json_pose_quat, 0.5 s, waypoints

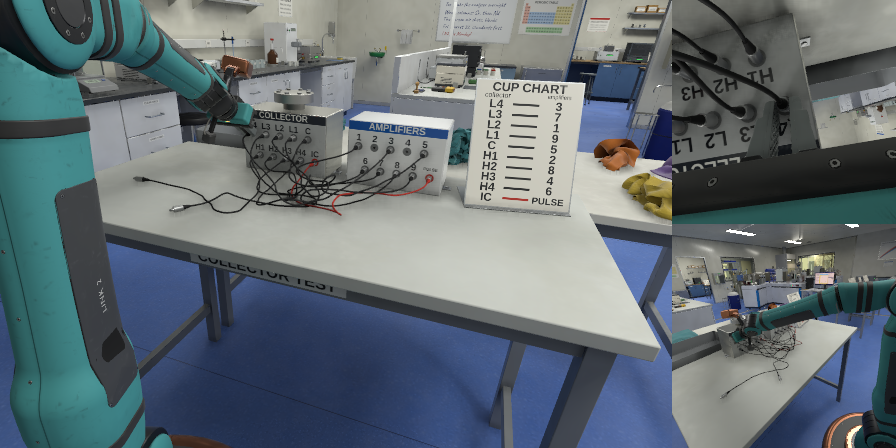R 800 170 115, 81 -2 -59, 3 100 0, 13. Camera -182 -386 364, 86 26 -43, 30 -95 3
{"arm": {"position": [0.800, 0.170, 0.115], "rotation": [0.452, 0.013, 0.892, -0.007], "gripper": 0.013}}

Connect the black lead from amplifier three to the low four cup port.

{"arm": {"position": [0.802, 0.170, 0.114], "rotation": [0.451, 0.011, 0.892, -0.003], "gripper": 0.023}}
